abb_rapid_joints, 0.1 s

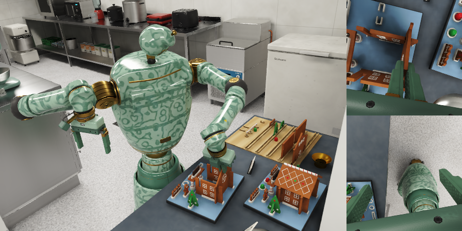R joints 152 80 -117 126 158 -131 144, 361 -361 322, 0 0 -100, -76 -65 0, 110. L joints 103 4 -104 64 140 -123 40, 538 71 151, -17 30 -94, 88 48 -1, 5. Torso joints 258. Base. Camera 1267 -449 871, -81 37 -47, 45 89 -9
T_ROB_R: MoveAbsJ [152.0,79.7,-116.7,126.1,158.4,-130.9,143.9], vmax, fine, tool0;
T_ROB_R: g_MoveTo 110.0;
T_ROB_L: MoveAbsJ [103.0,4.1,-103.8,64.1,139.7,-122.6,39.8], vmax, fine, tool0;
T_ROB_L: g_MoveTo 5.1;
Set_torso [258.1];
Set_base [0.0,0.0,0.0];

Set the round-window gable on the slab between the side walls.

T_ROB_L: MoveAbsJ [102.3,4.0,-103.8,63.7,138.9,-122.1,39.4], vmax, fine, tool0;
T_ROB_L: g_MoveTo 5.6;
Set_base [0.1,-0.1,0.0];
